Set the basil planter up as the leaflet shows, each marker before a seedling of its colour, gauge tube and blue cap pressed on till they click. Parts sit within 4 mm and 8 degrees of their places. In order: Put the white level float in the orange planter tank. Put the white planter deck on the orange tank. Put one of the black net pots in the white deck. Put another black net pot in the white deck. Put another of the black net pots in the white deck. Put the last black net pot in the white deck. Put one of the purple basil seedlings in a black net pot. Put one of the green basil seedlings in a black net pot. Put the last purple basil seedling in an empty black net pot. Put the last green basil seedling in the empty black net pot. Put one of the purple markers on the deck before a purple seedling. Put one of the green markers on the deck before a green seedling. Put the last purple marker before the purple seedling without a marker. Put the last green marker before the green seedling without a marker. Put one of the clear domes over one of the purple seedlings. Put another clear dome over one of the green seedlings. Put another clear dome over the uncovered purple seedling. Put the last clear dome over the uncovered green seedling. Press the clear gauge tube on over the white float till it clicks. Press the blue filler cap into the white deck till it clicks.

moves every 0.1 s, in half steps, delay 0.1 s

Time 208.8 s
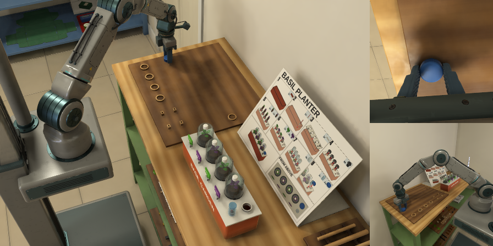C546 R476789624500600500536500407036e439684560

R500496500
R501474497
R503448489
R511428464500502500500
R521422440500504500500
R526426421501506502500
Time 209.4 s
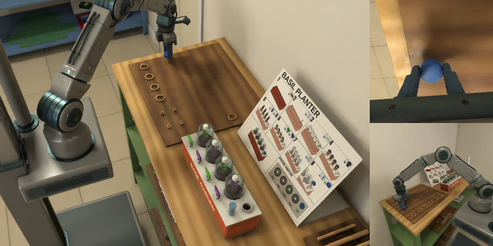C546 R478777620501600500535500406036e437674552

R529434410499508503500
R531444404498508501500
R531450402497508499500
R532454399500508500500
R534458398500508500500
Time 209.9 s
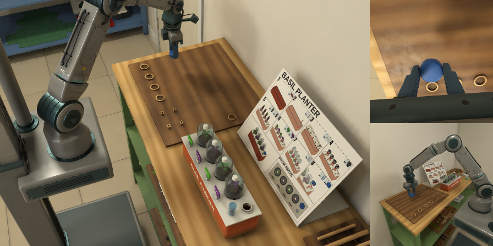C546 R485762595500600500529500404036e435660535

R534462398498508501500
R534464398498508501500
R533466396500508500500
R534468393500508500500
R534470393498508501500
